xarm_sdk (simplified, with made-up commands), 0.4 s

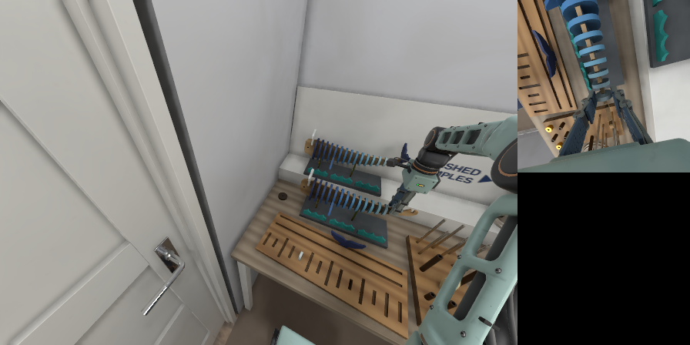R 609 -91 168, 0 0 -100, 100 0 0, 33. Base. Camera -4 173 699, 69 34 -64, 44 -90 0
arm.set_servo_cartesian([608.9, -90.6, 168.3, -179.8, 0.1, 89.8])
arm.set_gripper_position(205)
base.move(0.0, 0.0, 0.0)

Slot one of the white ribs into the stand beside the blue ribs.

arm.set_servo_cartesian([609.1, -90.7, 155.0, -180.0, 0.1, 89.8])
arm.set_gripper_position(146)
base.move(-0.1, 0.0, 0.0)
